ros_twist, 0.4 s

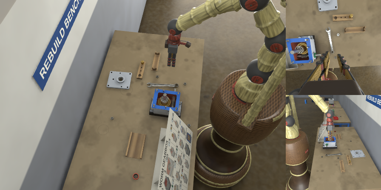R 498 52 244, 1 -1 -100, 37 -93 1, 29. Base. Camera 61 962 1465, 32 -43 -85, -84 -54 -4

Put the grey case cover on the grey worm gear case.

twist: {linear: {x: 0.111, y: 0.058, z: 0.081}, angular: {x: 0.02, y: -0.01, z: -0.55}}
gripper: {position: 0.072}
cmd_vel: {linear: {x: 0.000, y: 0.000}, angular: {z: 0.000}}
